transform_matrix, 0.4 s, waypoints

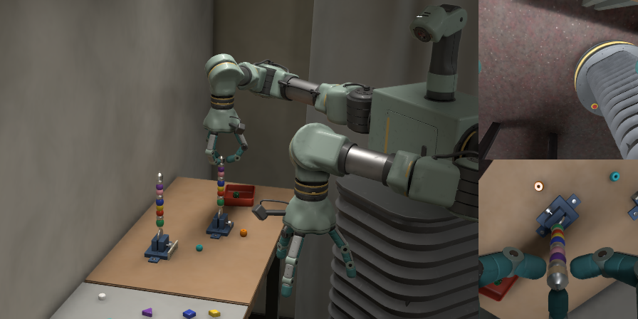R 339 -430 194, 1 0 -100, 88 -48 0, 24, tips 0 -20 132, 17 10 133, -18 10 133. L 495 170 202, 0 0 -100, 0 -100 0, 142, tips 0 82 147, 71 -41 147, -71 -41 147. Base. Camera 1225 1135 844, -49 -81 -34, -86 51 2
right matrix: 0.477 0.879 0.005 0.339 0.879 -0.477 0.003 -0.430 0.005 0.003 -1.000 0.194; gripper: 0.024; thumb: 0.000 -0.020 0.132; index: 0.017 0.010 0.133; middle: -0.018 0.010 0.133
left matrix: 1.000 0.000 -0.002 0.495 0.000 -1.000 0.001 0.170 -0.002 -0.001 -1.000 0.202; gripper: 0.142; thumb: 0.000 0.082 0.147; index: 0.071 -0.041 0.147; middle: -0.071 -0.041 0.147
base: 0.000 0.000 0.000

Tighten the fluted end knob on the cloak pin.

right matrix: 0.451 0.893 0.005 0.339 0.893 -0.451 0.003 -0.429 0.005 0.003 -1.000 0.194; gripper: 0.019; thumb: 0.000 -0.015 0.132; index: 0.013 0.008 0.133; middle: -0.014 0.007 0.133
left matrix: 1.000 0.000 -0.001 0.495 0.000 -1.000 0.000 0.170 -0.001 0.000 -1.000 0.202
